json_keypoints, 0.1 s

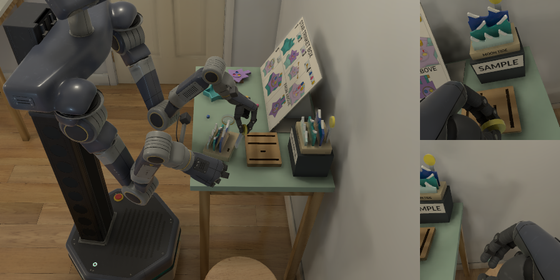R 441 -197 192, 13 52 -84, 96 -27 -2, 13, tips 15 33 125, 23 61 125, 7 61 125, -10 40 66, -22 39 60. L 513 32 148, 1 -34 -94, -90 -42 14, 2, tips 15 -38 124, 24 -55 126, 6 -55 125, -10 -42 56, -22 -42 51. Base. Camera 513 -965 1103, -8 70 -71, 99 13 1
{"right": {"points": [425.4, -259.7, 292.8, 424.6, -192.4, 192.0, 456.7, -201.3, 191.3], "thumb": [14.8, 32.5, 124.8], "index": [23.3, 61.1, 125.4], "middle": [6.6, 60.5, 125.3], "ring": [-9.8, 40.4, 65.9], "little": [-21.6, 38.8, 59.6]}, "left": {"points": [511.8, 72.5, 261.5, 503.4, 27.7, 149.9, 523.1, 36.8, 146.9], "thumb": [15.2, -38.1, 124.1], "index": [23.6, -54.7, 125.5], "middle": [5.8, -55.4, 124.9], "ring": [-9.7, -42.3, 56.0], "little": [-21.8, -41.6, 51.0]}, "base": [0.0, 0.0, 0.000]}

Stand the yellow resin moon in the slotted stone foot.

{"right": {"points": [425.3, -259.6, 292.9, 424.4, -192.5, 192.1, 456.6, -201.4, 191.4], "thumb": [14.8, 32.7, 124.8], "index": [23.2, 61.4, 125.9], "ring": [-9.9, 39.6, 65.1], "little": [-21.4, 38.9, 59.7]}, "left": {"points": [514.9, 70.3, 258.4, 496.6, 27.2, 147.5, 515.5, 32.8, 144.0], "thumb": [18.0, -59.3, 115.2], "index": [20.8, -43.6, 120.9], "middle": [5.6, -45.7, 120.2], "ring": [-9.8, -42.2, 56.0], "little": [-21.5, -41.7, 50.9]}}
